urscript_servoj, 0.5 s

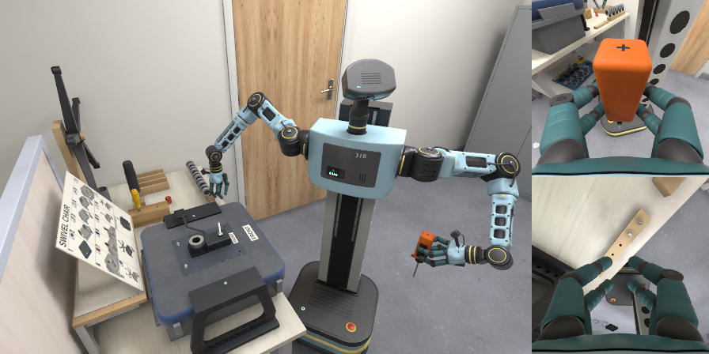R joints 65 135 -112 104 -75 49 -43, 65 -604 780, 1 5 -100, -100 -2 -1, 20, tips 19 -18 131, 19 18 131, -19 18 131, -19 -18 131. L joints 95 126 -139 113 128 -87 -41, 110 308 815, -21 -89 -40, -97 23 0, 35, tips 18 27 130, 19 -24 130, -19 -25 130, -19 26 131. Torso joints 647. Base. Camera 1077 141 1635, -77 -37 -52, -43 90 -2
servoj([1.1265, 2.3595, -1.9572, 1.8107, -1.3120, 0.8561, -0.7512]) # right
rq_move(209) # right
set_thumb([0.019, -0.018, 0.131]) # right
set_index([0.019, 0.018, 0.131]) # right
set_middle([-0.019, 0.018, 0.131]) # right
set_ring([-0.019, -0.018, 0.131]) # right
servoj([1.6560, 2.1959, -2.4196, 1.9796, 2.2312, -1.5129, -0.7175]) # left
rq_move(175) # left
set_thumb([0.018, 0.027, 0.130]) # left
set_index([0.019, -0.024, 0.130]) # left
set_middle([-0.019, -0.025, 0.130]) # left
set_ring([-0.019, 0.026, 0.131]) # left
set_torso([0.647])
set_base([0.000, 0.000, 0.0000])

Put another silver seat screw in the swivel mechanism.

servoj([1.2544, 2.2346, -2.2425, 1.6677, -1.3687, 0.6458, -0.8332]) # right
rq_move(208) # right
set_index([0.019, 0.018, 0.132]) # right
set_ring([-0.019, -0.017, 0.131]) # right
servoj([1.6554, 2.1963, -2.4183, 1.9802, 2.2316, -1.5138, -0.7171]) # left
rq_move(209) # left
set_thumb([0.018, -0.001, 0.119]) # left
set_index([0.023, 0.015, 0.109]) # left
set_middle([-0.015, 0.016, 0.106]) # left
set_ring([-0.015, -0.014, 0.111]) # left
